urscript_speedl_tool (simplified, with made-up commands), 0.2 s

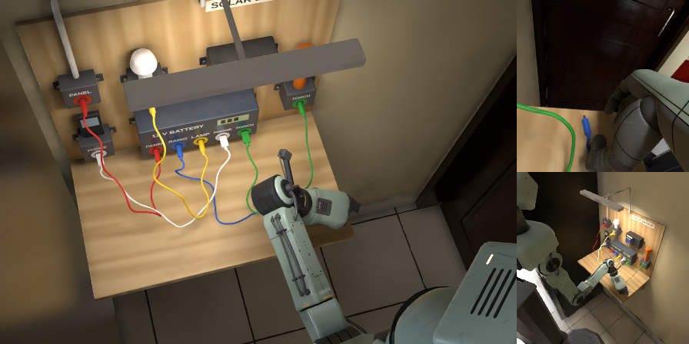R 256 1475 622, 9 95 29, 99 -4 -15, 24, tips 22 26 129, 22 86 130, 8 52 90, -13 49 80. Base. Camera 2405, 6 90 43, 100 -7 0

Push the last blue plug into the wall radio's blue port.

speedl(in_tool([0.023, -0.001, 0.070, 0.01, -0.01, 0.10]), a=5)
rq_move(203)
set_thumb([0.000, -0.009, 0.000])
set_index([0.000, 0.000, 0.000])
set_middle([-0.005, 0.000, 0.004])
set_ring([0.000, 0.000, 0.000])
set_base([0.000, 0.000, 0.00])
